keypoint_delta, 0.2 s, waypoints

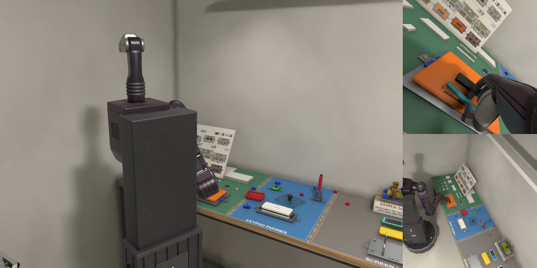R -7 732 1504, 0 100 0, 63 0 77, 4, tips 13 27 90, 16 50 93, 6 37 53, -9 36 47, -19 35 43. Base. Camera 754, 0 27 96, 100 -1 0

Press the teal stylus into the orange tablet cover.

R500500500497500497503500504t500499500i500502500m500500500r500499500l500500500 B500500500
